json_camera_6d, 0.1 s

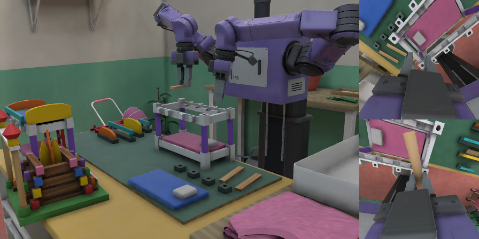R 19 -136 1303, -1 98 19, -89 -9 45, 20. L 127 -74 1118, -12 95 29, 25 -25 93, 33. Base. Camera 440, -3 -97 -25
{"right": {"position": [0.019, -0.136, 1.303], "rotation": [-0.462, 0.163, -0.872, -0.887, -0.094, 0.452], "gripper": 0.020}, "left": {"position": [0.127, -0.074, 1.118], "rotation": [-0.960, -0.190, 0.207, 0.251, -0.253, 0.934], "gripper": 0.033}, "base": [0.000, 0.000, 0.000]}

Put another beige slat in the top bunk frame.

{"right": {"position": [0.059, -0.120, 1.236], "rotation": [-0.656, 0.117, -0.745, -0.754, -0.129, 0.644], "gripper": 0.000}, "left": {"position": [0.155, -0.030, 1.051], "rotation": [-0.978, -0.012, -0.208, -0.199, -0.238, 0.951], "gripper": 0.033}, "base": [0.000, 0.000, 0.000]}
